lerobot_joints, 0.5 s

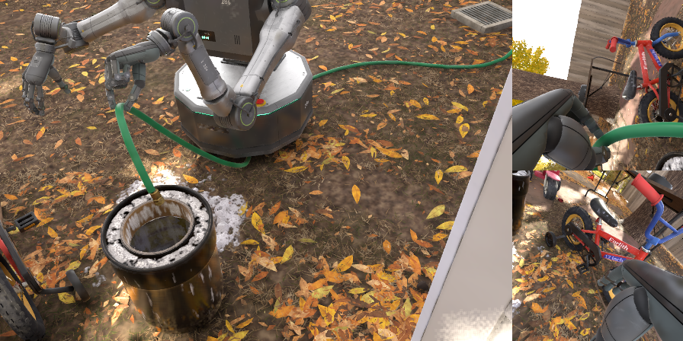R joints 24 63 123 58 -94 36, 567 -452 397, 0 0 -100, 100 0 0, 114, tips 18 -13 147, 25 124 148, 5 125 149, -15 125 145, -33 123 122. L joints 64 5 107 18 -96 -35, 762 57 618, 72 11 -69, -45 83 -34, 6, tips 19 -38 149, 19 -71 150, 8 -53 75, -12 -51 67, -26 -50 61. Torso joints 78. Camera 1436 763 1205, -65 -34 -68, -40 91 -7
{"right_j1.pos": 24.1, "right_j2.pos": 63.5, "right_j3.pos": 123.4, "right_j4.pos": 57.6, "right_j5.pos": -93.7, "right_j6.pos": 35.7, "right_grip.pos": 100, "right_thumb_x.pos": 17.7, "right_thumb_y.pos": -12.6, "right_thumb_z.pos": 147.0, "right_index_x.pos": 25.1, "right_index_y.pos": 124.1, "right_index_z.pos": 148.4, "right_middle_x.pos": 4.7, "right_middle_y.pos": 124.6, "right_middle_z.pos": 149.1, "right_ring_x.pos": -14.9, "right_ring_y.pos": 125.1, "right_ring_z.pos": 144.7, "right_little_x.pos": -33.4, "right_little_y.pos": 122.9, "right_little_z.pos": 122.4, "left_j1.pos": 64.3, "left_j2.pos": 4.7, "left_j3.pos": 107.1, "left_j4.pos": 17.7, "left_j5.pos": -95.9, "left_j6.pos": -35.2, "left_grip.pos": 5, "left_thumb_x.pos": 19.2, "left_thumb_y.pos": -38.0, "left_thumb_z.pos": 148.5, "left_index_x.pos": 19.2, "left_index_y.pos": -70.9, "left_index_z.pos": 150.3, "left_middle_x.pos": 7.9, "left_middle_y.pos": -53.2, "left_middle_z.pos": 74.9, "left_ring_x.pos": -12.0, "left_ring_y.pos": -51.1, "left_ring_z.pos": 66.8, "left_little_x.pos": -26.2, "left_little_y.pos": -49.7, "left_little_z.pos": 60.5, "t1.pos": 78.4}

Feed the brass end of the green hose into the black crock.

{"right_j1.pos": 24.0, "right_j2.pos": 63.5, "right_j3.pos": 123.4, "right_j4.pos": 57.6, "right_j5.pos": -93.6, "right_j6.pos": 35.7, "right_grip.pos": 100, "right_thumb_x.pos": 17.7, "right_thumb_y.pos": -12.6, "right_thumb_z.pos": 147.0, "right_index_x.pos": 25.1, "right_index_y.pos": 124.1, "right_index_z.pos": 148.4, "right_middle_x.pos": 4.7, "right_middle_y.pos": 124.6, "right_middle_z.pos": 149.1, "right_ring_x.pos": -14.9, "right_ring_y.pos": 125.1, "right_ring_z.pos": 144.7, "right_little_x.pos": -33.4, "right_little_y.pos": 122.9, "right_little_z.pos": 122.4, "left_j1.pos": 64.1, "left_j2.pos": 4.7, "left_j3.pos": 107.2, "left_j4.pos": 17.7, "left_j5.pos": -95.4, "left_j6.pos": -35.1, "left_grip.pos": 0, "left_thumb_x.pos": 21.1, "left_thumb_y.pos": -68.9, "left_thumb_z.pos": 136.9, "left_index_x.pos": 24.3, "left_index_y.pos": -39.6, "left_index_z.pos": 136.4, "left_middle_x.pos": 7.8, "left_middle_y.pos": -52.7, "left_middle_z.pos": 75.4, "left_ring_x.pos": -12.1, "left_ring_y.pos": -51.3, "left_ring_z.pos": 66.8, "left_little_x.pos": -25.5, "left_little_y.pos": -49.3, "left_little_z.pos": 60.7, "t1.pos": 78.6}
